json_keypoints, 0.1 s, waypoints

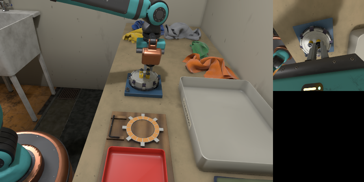R 719 7 95, 0 0 -100, 92 -39 -1, 14. Camera 421 -573 460, 31 73 -61, 93 -37 4
{"arm": {"points": [719.5, 6.4, 215.2, 703.5, 13.3, 95.2, 734.4, 0.3, 95.1]}}

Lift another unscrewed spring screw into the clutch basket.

{"arm": {"points": [718.6, 6.7, 215.2, 706.4, 18.5, 95.2, 731.0, -4.3, 95.2]}}
